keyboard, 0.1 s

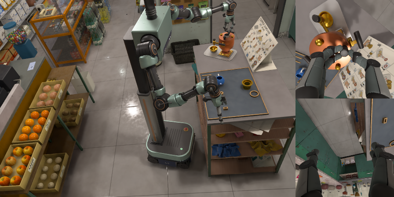R 238 1125 917, 28 96 -8, 29 0 96, 126, tips 0 -75 146, 12 74 147, -12 74 147. L 503 1184 1875, 0 100 0, 90 0 44, 13, tips 0 16 145, 12 -13 146, -12 -14 146. Base. Camera 2268, -14 70 70, 98 19 0

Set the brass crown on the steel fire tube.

L> x13 thumb 0 8 4 index 0 -5 2 middle 0 -6 3
